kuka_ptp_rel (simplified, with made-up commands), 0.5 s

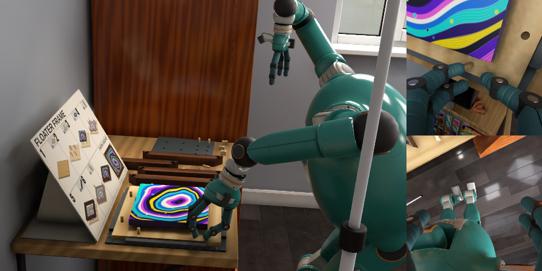R joints 146 83 -69 129 -42 101 5, 280 -178 283, 0 0 -100, -17 -99 0, 113, tips 0 -65 145, 12 64 147, -12 65 146. L joints 99 132 -94 134 -102 50 -127, 366 488 43, 38 13 -92, -86 -32 -40, 16, tips 0 16 146, 12 -20 147, -12 -14 146. Torso joints 401. Base. Camera 123 1587 736, 21 -91 -36, -97 -24 5

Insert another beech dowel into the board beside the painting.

R: GRIP(112.4)
L: PTP_REL {A1 -0.24, A2 -0.04, A3 0.31, A4 0.11, A5 0.00, A6 0.02, A7 0.20}
L: GRIP(0.0)
L: SET_index({index_x 0.0, index_y 5.5, index_z -2.1})
